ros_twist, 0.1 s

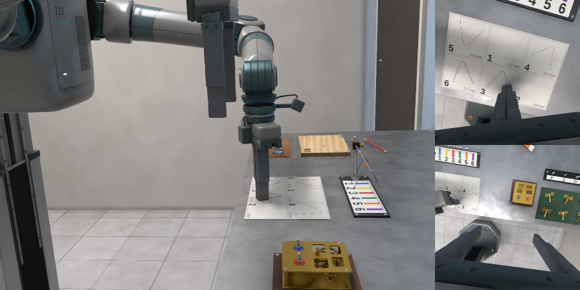R 508 -325 267, 0 0 -100, 0 -100 0, 128. L 547 -50 14, 0 -1 -100, 38 -92 0, 0. Camera 601 -1036 376, -14 96 -24, 99 13 -6

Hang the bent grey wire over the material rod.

right_twist: {linear: {x: 0.000, y: 0.000, z: 0.000}, angular: {x: 0.00, y: 0.00, z: 0.00}}
right_gripper: {position: 0.128}
left_twist: {linear: {x: 0.005, y: 0.004, z: 0.001}, angular: {x: 0.03, y: 0.02, z: 0.00}}
left_gripper: {position: 0.019}
